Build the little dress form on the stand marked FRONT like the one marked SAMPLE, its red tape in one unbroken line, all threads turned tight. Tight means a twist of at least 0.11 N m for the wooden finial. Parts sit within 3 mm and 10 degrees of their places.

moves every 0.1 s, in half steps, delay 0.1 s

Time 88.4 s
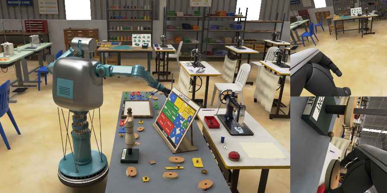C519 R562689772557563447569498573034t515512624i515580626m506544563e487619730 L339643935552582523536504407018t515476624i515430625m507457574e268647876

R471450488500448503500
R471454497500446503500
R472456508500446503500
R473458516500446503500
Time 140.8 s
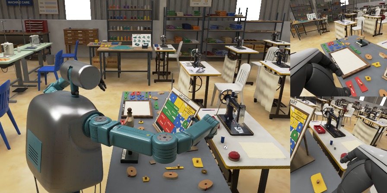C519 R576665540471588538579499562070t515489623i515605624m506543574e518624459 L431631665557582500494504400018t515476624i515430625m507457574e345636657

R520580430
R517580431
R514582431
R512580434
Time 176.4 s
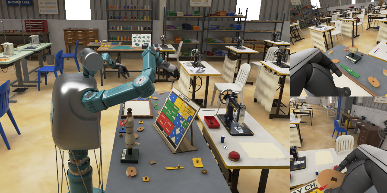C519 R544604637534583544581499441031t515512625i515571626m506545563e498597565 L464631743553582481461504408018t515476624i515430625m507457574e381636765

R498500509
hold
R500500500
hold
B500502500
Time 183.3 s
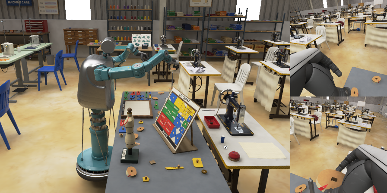C519 R562628797501582557600498500031t515512625i515571626m506545563e488614720 L505631877543582463431504427018t515476624i515430625m507457574e434636926

R502512541502500501500
R501516548
R503518549
R504518548
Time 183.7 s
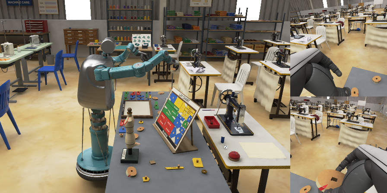C519 R563630806500582558600499501031t515512625i515571626m506545563e489614727 L505632877543582463431504427018t515476624i515430625m507457574e434636926

R503516542
R502514528
R500510516
R500508506
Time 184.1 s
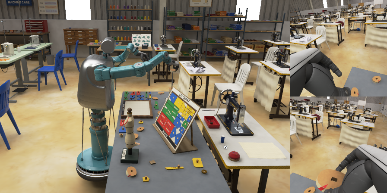C519 R564634813500582558600499501031t515512625i515571626m506545563e489616735 L505632877543582463431504427018t515476624i515430625m507457574e434636926

R500508503
R500512500
R500514500
R501516498
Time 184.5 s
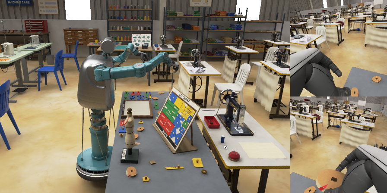C519 R564636814501582558600499500031t515512625i515571626m506545563e489617735 L505632877543582463431504427018t515476624i515430625m507457574e434636926

R500518500
R500526500
R500536500e501514493
R500554500e499522486
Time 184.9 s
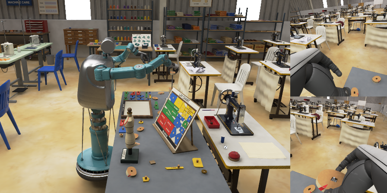C519 R564641814501582558600499500031t515512625i515571626m506545563e490619734 L505632877543582463431504427018t515476624i515430625m507457574e434636926

R500570500
R501582498
R500586500
R498584499
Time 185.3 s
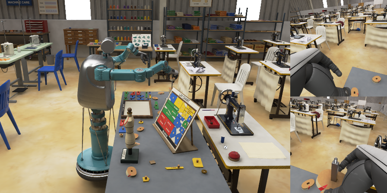C519 R564656814500582558600499500031t515512625i515571625m506545563e490626732 L505632877543582463431504427018t515476624i515430625m507457574e434636926

R500578500
R500566500
R500552500e497522500
R500534500e497510500
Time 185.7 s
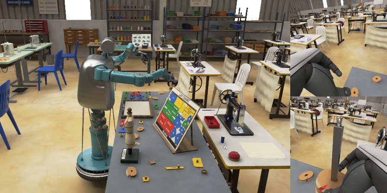C519 R564671814500582558600499501031t515512625i515571625m506545563e489635732 L505632877543582463431504427018t515476624i515430625m507457574e434636926

R500522500t500510499i501491498
Rt500503500i501497500
Rt500499500i500501500
R500502500t500499500i500501500
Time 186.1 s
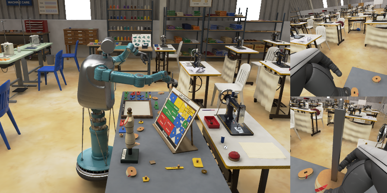C519 R564675814501582558600499500032t515512625i515572626m506545563e489637732 L505631877543582463431504427018t515476624i515430625m507457574e434636926

Rt500498500i500501500
Rt500498500i500502500
Rt500495500i500507500m500500502
Rt500494500i500513500m500499506
Rt500497500i500510500m500498507
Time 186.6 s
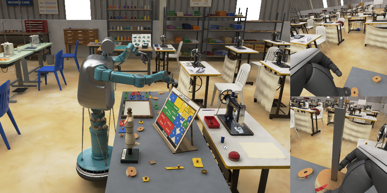C519 R564675814501582558600499500039t516507625i515578626m506544564e489637732 L505632877543582463431504427018t515476624i515430625m507457574e434636926

Rt499501500m500499507
Rt499503500m500500505
Rt500503500i500499500
Rm500501502
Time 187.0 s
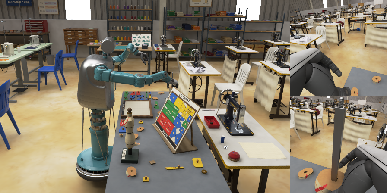C519 R564675814501582558600499500042t515508625i515586626m506543573e489637732 L505631877543582463431504427018t515476624i515430625m507457574e434636926

hold
Rm500500501
R500498497 L500502500t500504500i500497500
R498492490 L506508500t500510500i500491500
R496482480 L514518502500496500500t500515500i500486500
R488466461 L526538501500488500500
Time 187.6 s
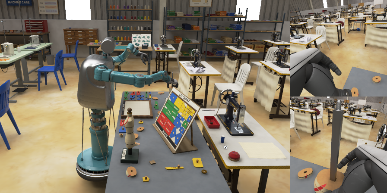C519 R563674813501582558600499500041t515508625i515585626m506543574e489636731 L505633877544582464432504427027t515482624i515424625m507456574e434636926

R480454443 L537558503502478501500
R469448429 L544574503500468503500
R460446421 L549582505499460502500
R452446417e472472403 L549586505500456500500
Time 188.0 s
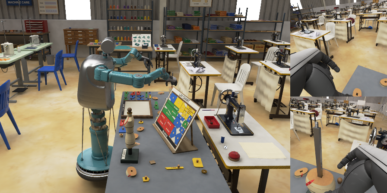C519 R558665800501582558600499500041t515508625i515585626m506543574e488633718 L514646878548583472446503416041t515492624i515415625m507456574e439642923

R449448418e467472409 L547586506500454500500
R448450416500496503500e460476414 L546586505500454500500
R446448418e455476417 L546586505500454500500
R444450418499496502500 L543588502500454500500e542522460
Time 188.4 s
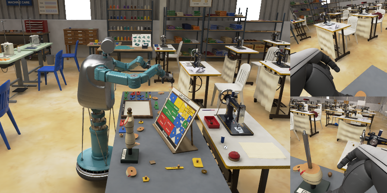C519 R547654783501581558600499501041t515508625i515585626m506543574e481628698 L524664880554583488476502403041t515492624i515415625m507456574e449654914

R444450418 L540588502500456500500e544494469
R442448420500496500500 L537588500500456497500e546488468
R441448421 L531592495500458497500e545504457
R437450423 L525590492500464497500e533522452
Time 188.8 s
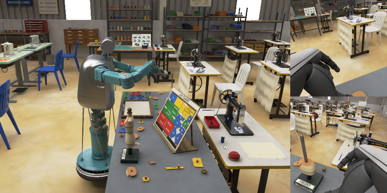C519 R535643766500582558600498503041t515508625i515585626m506543574e469624682 L532683880556583506508502400041t515492624i515415625m507456574e459655905

R434452426 L518582491498474499500e520532454
R434454436500500503500 L508562494498486499500e507526470
R439460448 L503540497498494499500
R453470465 L500520500
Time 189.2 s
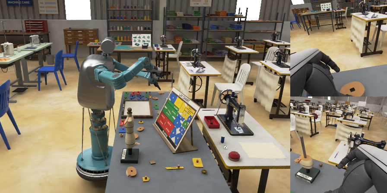C519 R522633751500582558600498502041t515508625i515585626m506543574e454621670 L536698879555582515524501403041t515492624i515415625m507456574e463660897

R469484481502500501500 L500506500500500500500
R485492493
hold
hold
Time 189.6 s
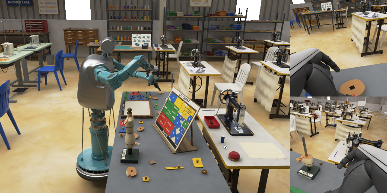C519 R516630747500581558600499502041t515508625i515585626m506543574e448620667 L536700879555582515525501403041t515492624i515415625m507456574e463662896

hold
L507504504
L516510506
L523520507
L526528506
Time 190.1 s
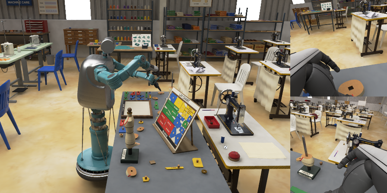C519 R516630747500581558600499502041t515508625i515585626m506543574e448620667 L537701880555582515525501403041t515492624i515415625m507456574e464662895

L520534504
L510536503
L503532500
L500522500
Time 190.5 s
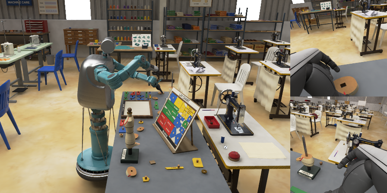C519 R516630747500581558600499502041t515508625i515585626m506543574e448620667 L541707881555582515525501403041t515492624i515415625m507456574e465664892

L500512500
hold
hold
Lt499496500i500503500
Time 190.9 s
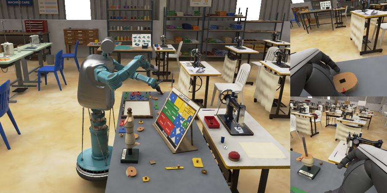C519 R516630747500581558600499502041t515508625i515585626m506543574e448620667 L541710881556582515525501403041t516492624i515415625m507456574e464665891

Lt499494500i500505500
Li500505500
Lt499495500i500505500
Lt499496500i500505500
Li500505500
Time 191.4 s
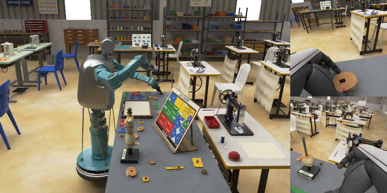C519 R516630747500581558600499502041t515508625i515585626m506543574e448620667 L541710881556582515525501403034t516487624i515421625m507456574e464665891

Lt499496500i500505500
Lt499496500i500505500
Lt499496500i500505500
Lt499500500i500501500
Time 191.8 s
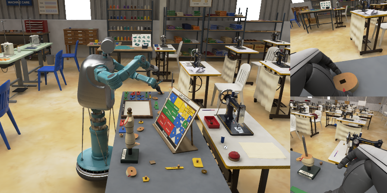C519 R516630747500581558600499502041t515508625i515585626m506543574e448620667 L541710881556582515525501403028t516485624i515427625m507456574e464665891

Lt500495499i501504499
Lt500490499i501508498m500500497
Lt500487499i501511498
Lm500500497
Lt500487498i501511498m500500497
Lm500500497
Lm500500497
L500498500m500500497
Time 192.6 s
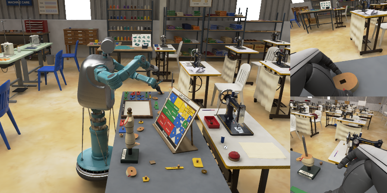C519 R516630747500581558600499502041t515508625i515585626m506543574e448620667 L541710881556582515525501403025t516483624i515429625m507456569e464665892

L500490500
L501474498t500490498i501510498m500500497
L506450492t500494499i501506499m500500497e513478506
L511430483500502500500t500495499i500505499m500499498e520468504
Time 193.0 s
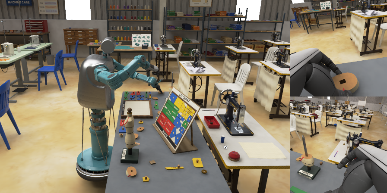C519 R516630748500581558600499502041t515508625i515585626m506543574e448620667 L541707881555582515525501403026t516483624i515428625m507456565e464664892

L519414471502512501500m500499500
L527404460500522503500i500506499m500500501
L533404452499530502500t500492500i501507499m500500501
L536410449500538500500t500491500i501508499m500500499
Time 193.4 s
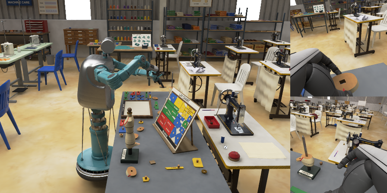C519 R516630747500581558600499502041t515508625i515585626m506543574e448620667 L546688873556582509514501401026t516483624i515428625m507456565e469657892

L534414450500544500500t500490499i501510498e516454506
L534416450499548502500t500491499i501509499e513452509
L533418455499550502500t500493499i501507499e509454511
L532422456500552500500t500495499i501505499m500500501e507460511
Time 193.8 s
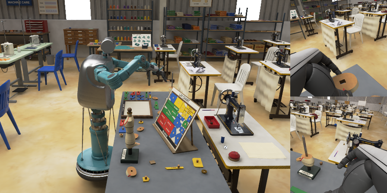C519 R516630748500581558600499502041t515508625i515585626m506543574e448620667 L553670862555583490481501402026t515483625i515428625m507456563e473648892

L531422458500554500500t501494499i501507499e504462511
L531424458500554500500i501506499e505462510
L529426459500556500500t501492499i501507499
L528430461498556499500t501491499i501509498
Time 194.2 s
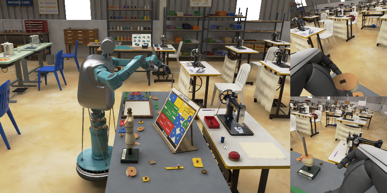C519 R516630747500581558600499502041t515508625i515585626m506543574e448620667 L560654852547583471445501416026t516483624i515428625m507456564e474639894

L527432460498556499500t501490499i501510498m500500499
L523438457498556499500t501489499i501511498
L522444453498556499500t500487498i501512498
L520450449498556499500m500499499
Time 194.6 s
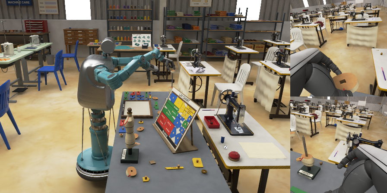C519 R516630747500581558600499502041t515508625i515585626m506543574e448620667 L564640842531583454416501446026t516483625i515428625m507456564e476633893

L518456445498556499500
L514464441497554500500t501490499i501510498
L511472441497548500500t501491499i501509498
L508484444498540499500t501493499i501508498
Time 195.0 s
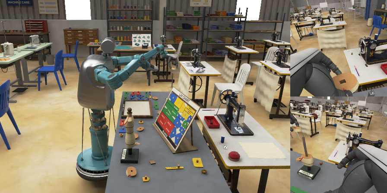C519 R516630748500581558600499502041t515508625i515585626m506543574e448620667 L567631830510582444402500483026t515483624i515428626m507455563e481627886

L505496457498526499500t500495499i500505499m500501501
L502504473498512499500m500501502
Li501505499
L500502497m500500502
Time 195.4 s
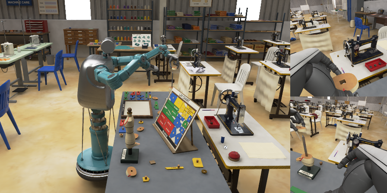C519 R516630747500581558600499502041t515508625i515585626m506543574e448620667 L567630822501582442400501499027t516484624i515428625m507455564e484625878

hold
hold
L497502497t501492499i501507499
L494504492500502500500t501491499i501508499m500500499
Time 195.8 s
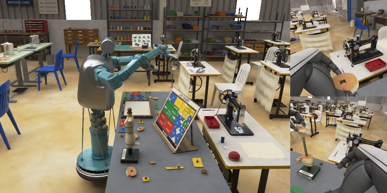C519 R516630747500581558600499502041t515508625i515585626m506543574e448620667 L567630822502582442400501499027t515483624i515428625m507455566e484625877

L489508485t501490499i501510498m500500498e498502506
L487510481t501489499i501511498
L486512480498500499500t500493499i500507499m500500498
L486514480t500495499i500505499m499500500
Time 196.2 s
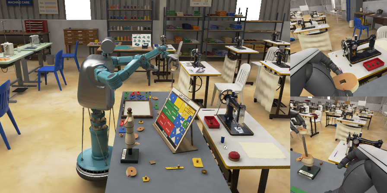C519 R516630747500581558600499502041t515508625i515585626m506543574e448620667 L565632818501582442400501500026t516483624i515428625m507455564e483626878

L490512487m500500501
L495508490m500500502
L498508496
L498510499
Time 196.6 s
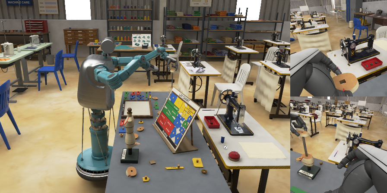C519 R516630747499581558600499502041t515508625i515585626m506543574e448620667 L563634816502581442400502500027t516483624i515428625m506455565e483628879

L500512500
L500512500
L500514500t501493500i501507499
L500516500t500492500i501508499
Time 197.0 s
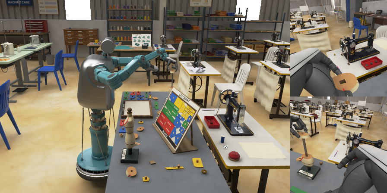C519 R516630747500581558600499502041t515508625i515585626m506543574e448620667 L563637816502581442400502500027t516483624i515428625m506455565e483630880

L500522500t500493499i501506499m500500499
L500530500t500494499i500505499
L500548500m500501500
L500564500m500500501
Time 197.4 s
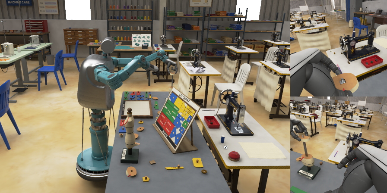C519 R516630747500581558600499502041t515508625i515585626m506543574e448620667 L563642815502581442400502500026t515483624i515428625m506455564e482633880

L500576500i501506499m500500501
L500582500
L500580500
L500572500e489532507
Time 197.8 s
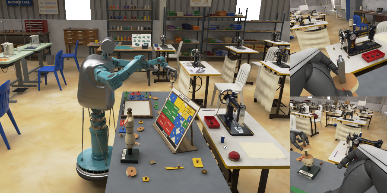C519 R516630747500581558600499502041t515508625i515585626m506543574e448620667 L563659816501581442400502500026t515483624i515428625m506456565e480641882

L500560500e490524505
L500548503
L500532500
L500520500t500496500i500504500
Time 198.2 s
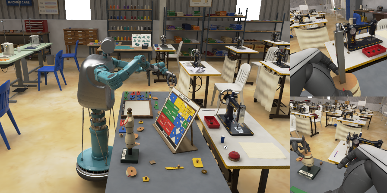C519 R516630747500581558600499502041t515508625i515585626m506543574e448620667 L563670816501581442400502500026t516483624i515428625m506456565e478647883

L500510500t500499500i500501500
Lt500501500i500499500
Lt500501500
Lt500502500i500498500
Lt500503500i500498500
Lt500505500i500493500m500500501
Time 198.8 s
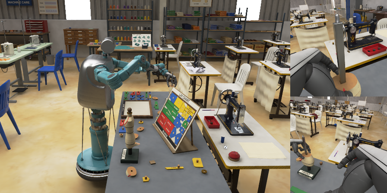C519 R516630747500581558600499502041t515508625i515585626m506543574e448620667 L563672816501581442400502500029t516485624i515426626m506456565e478649882

Li500493500m500501505
Lt500502500i500494500m500500506
Lm500500506
Lm500500504
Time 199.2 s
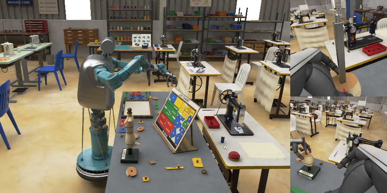C519 R516630747500581558600499502041t515508625i515585626m506543574e448620667 L563672816501581442400502500037t515489624i515419626m506456570e478649882

hold
Lt500499500
Lm500500501
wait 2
L499494507
L500486518
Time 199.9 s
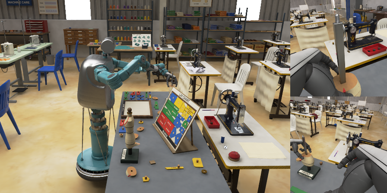C519 R516630747500581558600499502041t515508625i515585626m506543574e448620667 L563672816501581442400502500036t515489624i515418626m506456574e478649882

L499482538500496500500
L499488557500490500500
L503510574500478500500
L506530579500468500500t500501500i501499500
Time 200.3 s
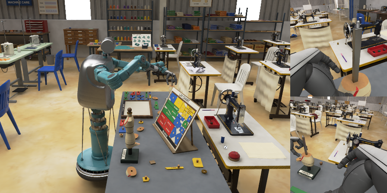C519 R516630747500581558600499502041t515508625i515585626m506543574e448620667 L563669823504581442400502496036t515488624i515418626m506456574e476648887

L512544578502462501500
L519550574502458501500i500499500
L524554568500456500500t500501500
L528556563500456500500e492518501
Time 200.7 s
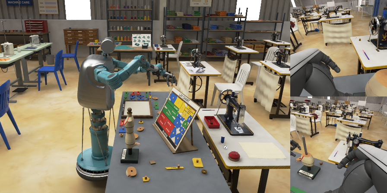C519 R516630747500581558600499502041t515508625i515585626m506543574e448620667 L567679842520582446406501466037t515489624i515417626m506456574e471652893

L528556560500456500500
L526558559502458501500
L521560549502464501500
L517558538502474501500
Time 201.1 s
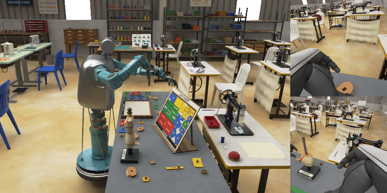C519 R516630747500581558600499502041t515508625i515585626m506543574e448620667 L573691855535582455420501439038t515490624i515417626m506456574e469656892

L510546522501486498500
L505532510
L502516501
hold
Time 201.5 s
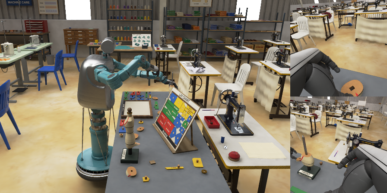C519 R516630748500581558600499502041t515508625i515585626m506543574e448620667 L575700859540582458426501432038t515490624i515417626m506456574e469660889

hold
hold
L505504494
L510510488
L517520483
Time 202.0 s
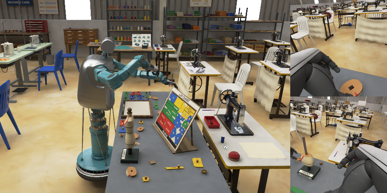C519 R516630748500581558600499502041t515508625i515585626m506543574e448620667 L576700858540582458426501433038t515490624i515417626m506456574e470660888

L520528480
L513534485
L506534492
L501530498
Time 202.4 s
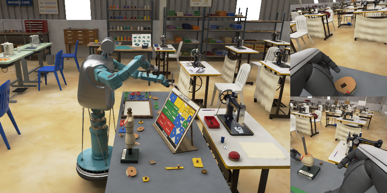C519 R516630747500581558600499502041t515508625i515585626m506543574e448620667 L579707855539582458426501433038t515490624i515417626m506456574e472661881

R500500500 L501522498
L500512500
L500504500
hold
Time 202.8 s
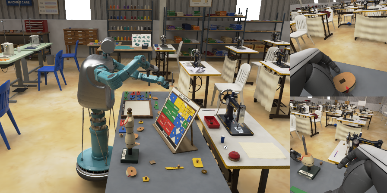C519 R516630747500581558600499502041t515508625i515585626m506543574e448620667 L579710855540582458426501433038t516490624i515417626m506456574e472663879

Lt499497500i500502500
Lt499495500i500505500
hold
Lt499496500i500505500
Lt499496500i500505500
Li500505500
